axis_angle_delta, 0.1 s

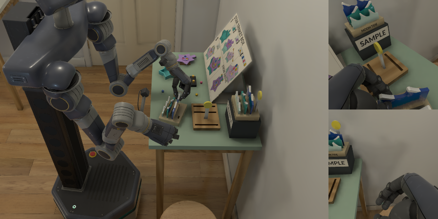R 441 -196 192, 13 52 -84, 96 -27 -2, 13, tips 15 33 125, 23 61 125, 7 61 125, -10 40 66, -22 39 60. L 458 107 95, -9 -39 -91, -99 13 4, 2, tips 15 -38 124, 24 -54 125, 6 -55 125, -10 -43 56, -22 -42 51. Base. Camera 513 -965 1103, -8 70 -71, 99 13 1

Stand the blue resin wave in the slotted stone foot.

right position: 0.0 0.0 0.0; gripper: 1.3; thumb: 0.0 0.0 0.0; index: 0.0 0.0 0.0; ring: 0.0 -0.1 -0.1; little: 0.0 0.0 0.0
left position: -0.3 0.2 -0.4; rotation: -0.74 -0.50 -0.45 3.4; gripper: 0.0; thumb: 0.4 -2.0 -0.8; index: -0.3 1.0 -0.5; middle: -0.1 0.9 -0.5; ring: 0.0 0.0 0.0; little: 0.1 0.1 0.1
